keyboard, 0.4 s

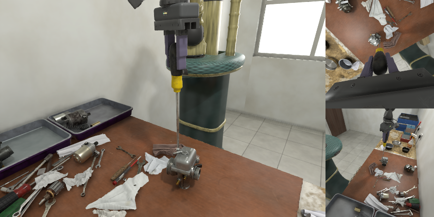R 29 90 464, 3 100 -2, -50 3 86, 33. Camera 437, -1 41 91, 100 3 0

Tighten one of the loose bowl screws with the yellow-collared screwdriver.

> a1 s2 k1 q46 j1 x10
